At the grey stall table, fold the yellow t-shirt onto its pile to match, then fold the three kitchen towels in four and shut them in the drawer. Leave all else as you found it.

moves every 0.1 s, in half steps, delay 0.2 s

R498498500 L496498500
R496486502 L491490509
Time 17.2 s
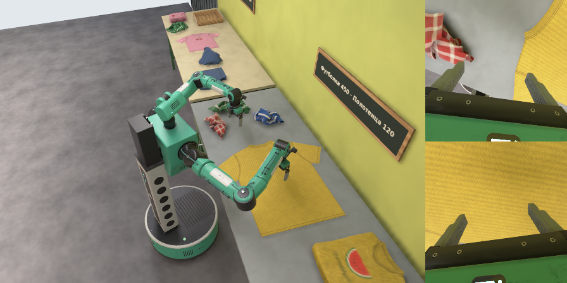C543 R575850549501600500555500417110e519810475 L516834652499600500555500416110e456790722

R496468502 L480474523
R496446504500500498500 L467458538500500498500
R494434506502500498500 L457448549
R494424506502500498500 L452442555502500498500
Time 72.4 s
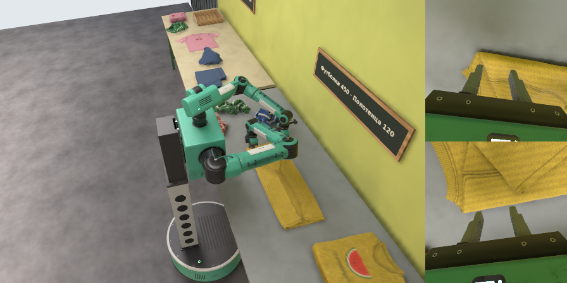C543 R541864615500600499523499403047e578783531 L593871635490599497524500403047e526783687

R492530531
R495516514
hold
hold
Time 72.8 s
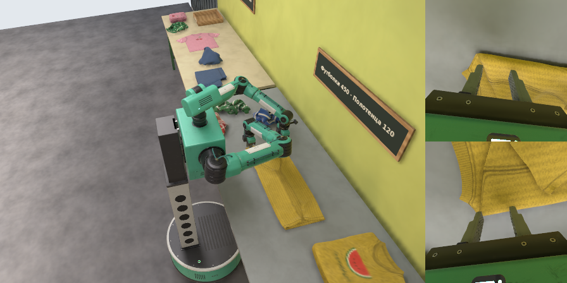C543 R539871624500600499523499403047e573789541 L593871636490599497523500403047e526783687

hold
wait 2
R500500496 L498496496
hold
hold
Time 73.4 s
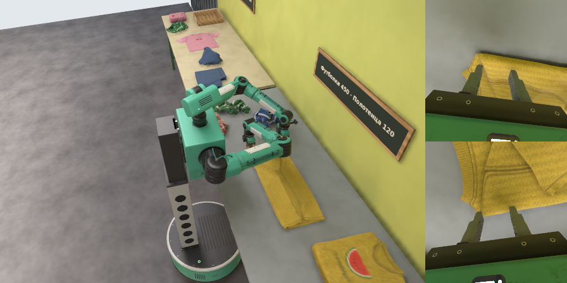C543 R539871624500600500523500403047e572790542 L593871636490599497523500403047e526783687

hold
R500508498 L500510496
R502518498 L500520494e513508487
R504524498 L500526494
R504522498 L502522494
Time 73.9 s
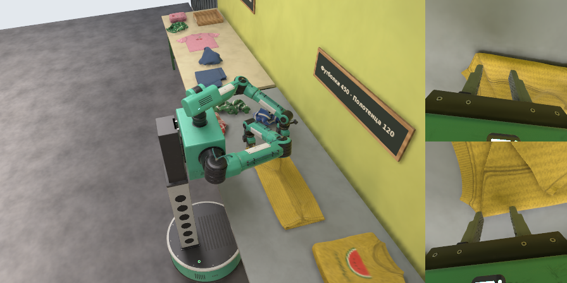C543 R539872624500600500523500403047e572790541 L593872635490599497523500403047e526783687

R502514498 L500516496
R498502498502500500497
R498498498502500500496 L498498498502500500497
L498496498
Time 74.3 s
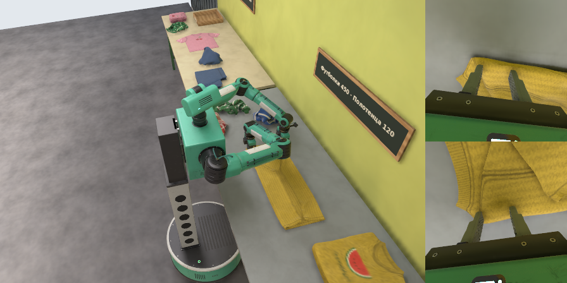C543 R540877624500600500523500403047e572793542 L593877634490599497523500403047e528785685

R500498498500500500503
hold
hold
hold
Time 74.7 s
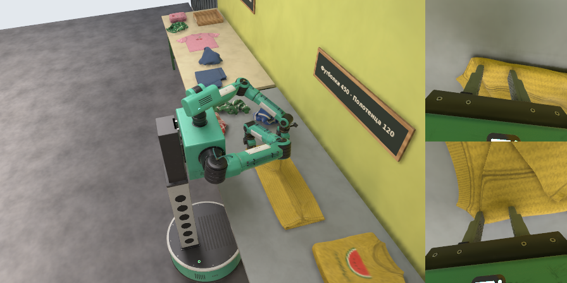C543 R540877624500600500523500403046e572793541 L593877634490599498523500403044e528785685

L498498498500500500503
hold
hold
R498502498 L498502498500500500497
R498504498 L498504498
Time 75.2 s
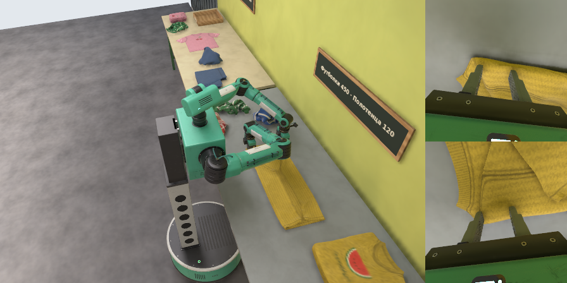C543 R540876624500600500523500403046e572793541 L593877635490599498523500403047e528785685

R498506498 L498506498
R500504498 L498506498
R500504498 L498506496
R500504498 L498506496
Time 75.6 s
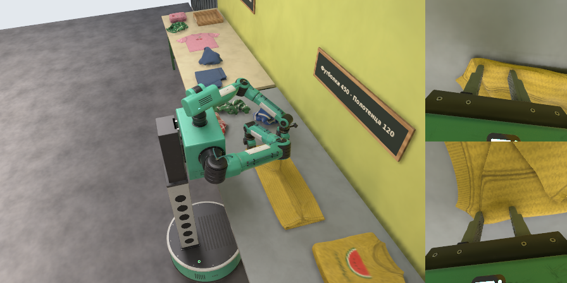C543 R540878624500600500523500403046e572794541 L593878635490599498523500403044e528786685

R498504498 L498506498500500500503
hold
R500504498 L498504498
R500504498500500500495 L498504498500500500495
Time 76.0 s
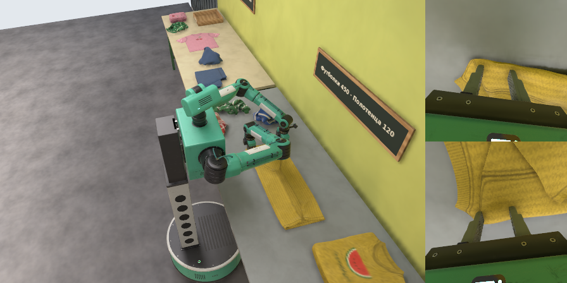C543 R540878624500600500523500403046e572794541 L593879634490599498523500403047e528787684

R500504496 L500504496
R500504494500500500495 L500504494500500500494
R501504492 L499504492
R501504492500500500494 L499504492500500500495
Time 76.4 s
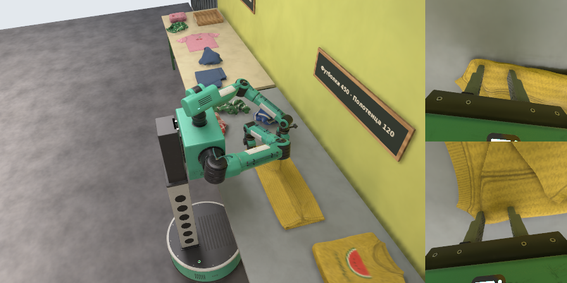C543 R540878624500600500523500403037e572794542 L593879634490599498523500403036e528787684

R501504490 L499504492
R501504490500500498495 L499504492500500500494
L499504490
R501506492500500500494 L499504490500500500495
